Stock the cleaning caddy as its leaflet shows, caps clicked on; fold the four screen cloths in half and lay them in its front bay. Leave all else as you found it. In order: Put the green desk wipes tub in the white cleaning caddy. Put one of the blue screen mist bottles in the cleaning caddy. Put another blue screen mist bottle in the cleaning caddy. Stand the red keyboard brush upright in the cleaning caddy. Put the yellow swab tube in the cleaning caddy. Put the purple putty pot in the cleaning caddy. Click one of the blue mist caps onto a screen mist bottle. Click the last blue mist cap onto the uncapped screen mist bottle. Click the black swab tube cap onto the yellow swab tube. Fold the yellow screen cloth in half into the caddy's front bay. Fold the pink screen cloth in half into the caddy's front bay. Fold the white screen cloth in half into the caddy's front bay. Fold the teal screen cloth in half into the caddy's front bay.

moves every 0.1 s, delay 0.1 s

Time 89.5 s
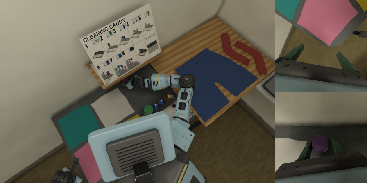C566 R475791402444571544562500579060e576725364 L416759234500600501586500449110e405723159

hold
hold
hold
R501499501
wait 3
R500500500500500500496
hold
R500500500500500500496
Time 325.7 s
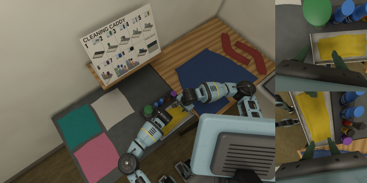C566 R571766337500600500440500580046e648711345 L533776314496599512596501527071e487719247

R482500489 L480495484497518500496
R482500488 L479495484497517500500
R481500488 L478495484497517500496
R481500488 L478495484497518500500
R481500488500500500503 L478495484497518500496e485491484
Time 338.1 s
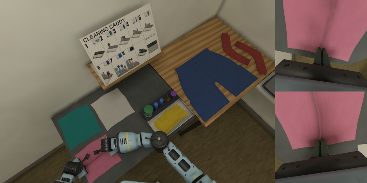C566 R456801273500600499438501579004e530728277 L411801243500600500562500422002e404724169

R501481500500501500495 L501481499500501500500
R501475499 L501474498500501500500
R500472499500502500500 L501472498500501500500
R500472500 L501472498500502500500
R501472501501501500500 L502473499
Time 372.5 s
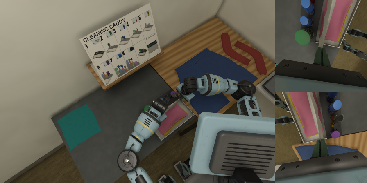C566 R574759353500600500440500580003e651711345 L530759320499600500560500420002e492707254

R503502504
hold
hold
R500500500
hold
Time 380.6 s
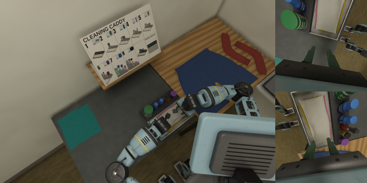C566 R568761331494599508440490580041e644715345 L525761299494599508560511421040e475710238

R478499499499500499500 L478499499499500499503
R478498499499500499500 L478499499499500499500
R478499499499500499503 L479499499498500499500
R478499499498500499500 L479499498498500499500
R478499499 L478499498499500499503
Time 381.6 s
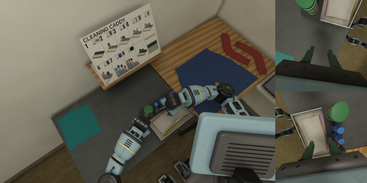C566 R544760329498600503440497580047e619714342 L502760298497600502560503420049e468708227

R478498499499500499500e479494494 L479499498499500499500
R480498499499500500500 L481498498499500499500
R483499499499500500503 L484498499499500499500
R487500499 L488500499
R491499499 L491500500
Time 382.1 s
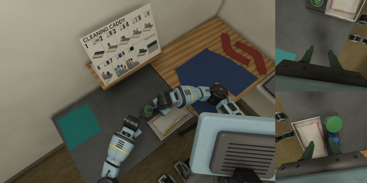C566 R534759329500600500440500580050e609712339 L491759297500600500560501420049e466708223

R495499500500500500500 L495500500
hold
hold
hold
B501501500
B502503500
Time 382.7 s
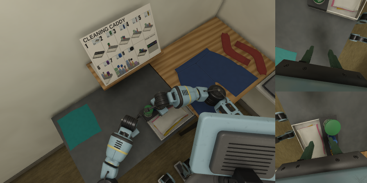C566 R532759329500600500440500580050e608712338 L490759297499600501560501420049e466708223

B504507500
B506510500
B508514500
R499501500 B510517500
B512521500
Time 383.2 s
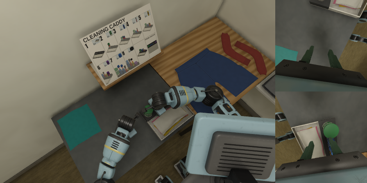C566 R526759328500600500440500580050e601712338 L484759297499600501560501420049e459708222

B513524500
B515526500
B517528500
B518531500
B519533500
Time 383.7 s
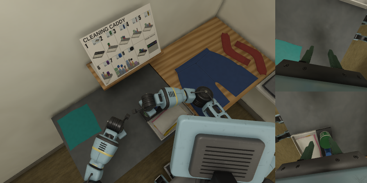C566 R510759326500600500440500580050e584712336 L468759295499600501560501420049e442708220

B520535500
B521537500
B522538500
B523538501
B523539501
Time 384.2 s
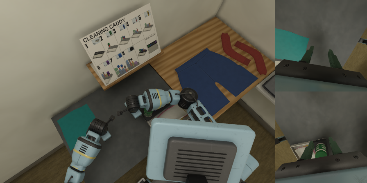C566 R488759323500600500440500580050e562712333 L446759292499600501560501420049e420708217

B523540500
B523540500
B523539500
B522538500
B521537500
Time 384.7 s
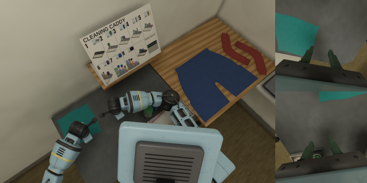C566 R463759320500600500440500580050e537712330 L421759289499600501560501420049e395708214

B521536500
B520535500
B519533500
B518530500
B516528500
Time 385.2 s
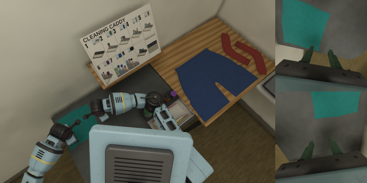C566 R442759318500600500440500580050e516712327 L400759286499600501560501420049e375708212

B514525500
B513523500
B512520500
B509516500
B507512500
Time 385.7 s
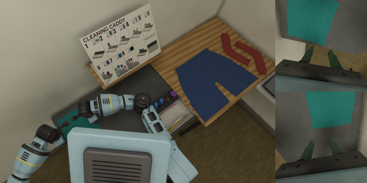C566 R427759316500600500440500580050e503712326 L385759284499600501560501420049e361708210

B505509500
B504506500
hold
hold
hold
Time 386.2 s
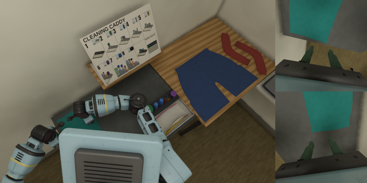C566 R423759316500600500440500580050e500712325 L381760284500600501560501420049e358708210

hold
hold
hold
hold
hold
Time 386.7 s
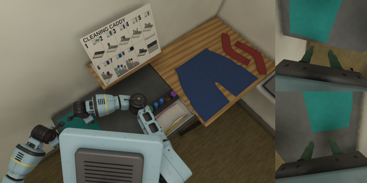C566 R424759316500600500440500580050e500712325 L382759284499600501560501420049e358708210

R499506502 L498506502
R497513504500501500500 L496513505500501500500
R496520507 L494520509
R495523508499501500500 L492524511500502500500
R494525509499502500500 L491526511
R494526509500502499500 L491526511500502500500
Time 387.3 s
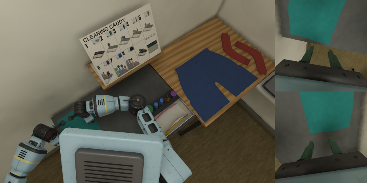C566 R422768318500600499441501581050e498717324 L379768288500600500559501419049e360713213

R494525509500502500500 L491526511500502500500
R495526509500502500500 L491526511500502500500
R495525509 L491526512
R494526509500501500500 L492526512500501500500
R494525509500501500500 L492526511500502499500
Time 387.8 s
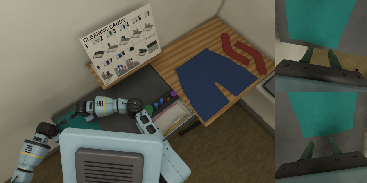C566 R419782323501600499444502583050e495723320 L374783294500600500556500417049e365719218

R495526508500502500500 L493526510e509508510
R495524507500501500500 L494525508
R495521506e492505493 L495521506
R496516504 L497516504
R498511503 L498512502
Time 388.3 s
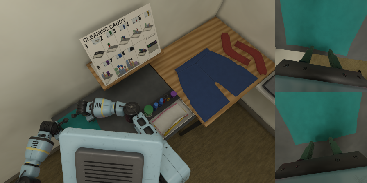C566 R416795327501600498445502584050e491727316 L371795298501600500555499416049e369724223

R499506502
L500501501
hold
hold
R501503500 L499503500
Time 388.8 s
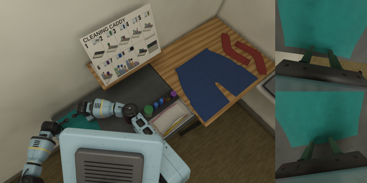C566 R416797327501600498445502584050e490728316 L370798298500600500555500416049e370725223

R501506501 L499507501
R501509501 L499509500
R500508500 L500508500
hold
R499501500
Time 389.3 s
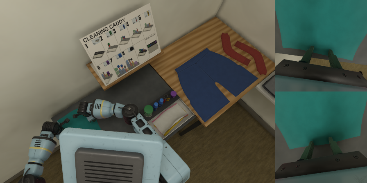C566 R416801328501600498445502584050e490730315 L370801299500600500555499416049e371727224

hold
R500500500
hold
R500502500 L500502500
R500503500 L500503500
R500503500 L500504500
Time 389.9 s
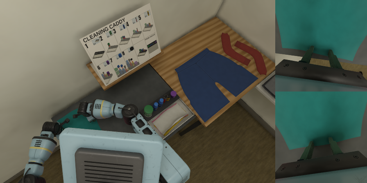C566 R416801328501600498445502584050e490730315 L370801299500600500555500416049e371727224

R500503500 L500504500
R500504500
R500504501 L500504500500500500500
R500504500
hold
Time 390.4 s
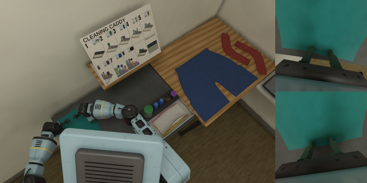C566 R416802327501600499445502584050e490730314 L370802299500600500555500416049e371727224

hold
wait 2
R500504501500500500493 L500503500500500500495
R500503501
R500503500500500500490 L500504500500500500495
hold
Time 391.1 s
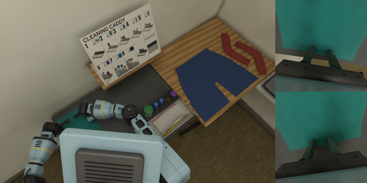C566 R416802328501600499445501584038e490730315 L370802299500600500555501416040e371727224

R500503500500499500496 L500503500500499500493
hold
R500503501500499500494 L499504500500499500495
hold
R500504501500499500495 L499504500499499500494
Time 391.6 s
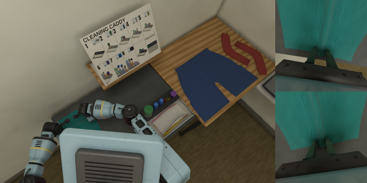C566 R416802327501600499444501583029e490730315 L370802299500600501556501417030e371727223

hold
R500503500500500500494 L500504500500500500495
hold
R500504500500499500494 L500504500500499500493
hold
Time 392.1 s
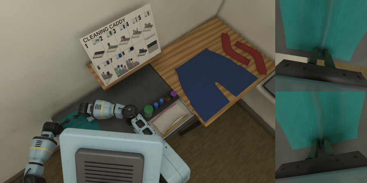C566 R416802327501600499443501582014e490730315 L370802299499600500557501418014e371727224

R500503501500499500495 L500504500500499500496
hold
R500504501500500499497 L500504500499500499496
hold
R501503500500499500500 L500504500500499500500
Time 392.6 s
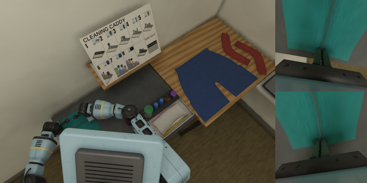C566 R416802327501600499443502582004e489730314 L370802299500600500558500418004e372727224

L500504500500499500495
hold
R501504500
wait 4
R501498500500500500500 L501498499501500501500
R501492499501500501500 L501492498502501501500
